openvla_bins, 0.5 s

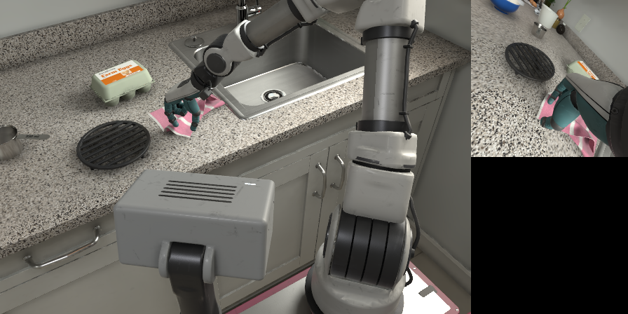R -129 -82 1100, 3 73 68, -93 -23 29, 19, tips 15 23 124, 15 71 126, 6 43 74, -10 40 66. Camera 1625, -4 -74 -68

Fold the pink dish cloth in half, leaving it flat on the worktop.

127 139 137 127 125 124 50 128 128 128 128 128 128 128 128 128 128 128 128
